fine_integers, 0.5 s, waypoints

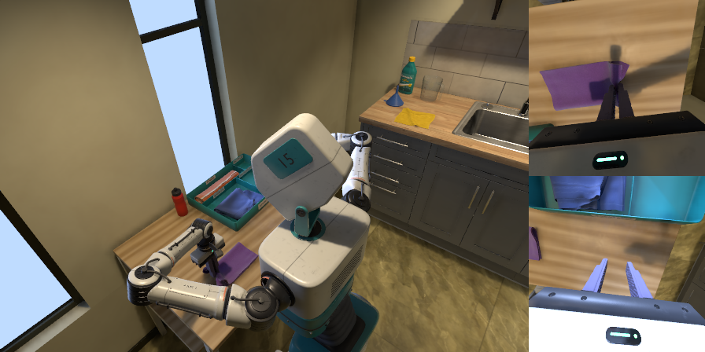R 443 -364 143, 0 6 -100, 0 -100 -6, 44. L 420 134 60, 0 0 -100, -4 100 0, 8. Base. Camera -289 524 1132, 55 -56 -62, -75 -66 -7
44273,-36397,14252,-30863,-36,-56,4418,41998,13371,5955,-567,31400,-73,798,0,0,0

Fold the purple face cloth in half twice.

44314,-36381,14225,-30936,-25,-51,4418,42196,10701,8519,-595,31410,1133,554,3,2,2
